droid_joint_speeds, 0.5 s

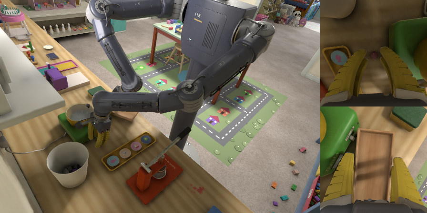R joints 91 16 -141 109 -141 85 -32, 499 -223 787, 19 -45 -87, -93 -38 0, 95. L joints 68 -1 -92 53 -137 81 32, 699 -72 781, 17 -5 -98, -7 -100 4, 36. Camera 1007 461 1542, -62 -44 -65, -67 73 15

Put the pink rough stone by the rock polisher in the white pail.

[0.00, 0.00, 0.00, 0.00, 0.00, 0.00, 0.00, 0.23, -0.08, -0.06, 0.00, -0.17, 0.01, -0.11, -0.05, 0.69]
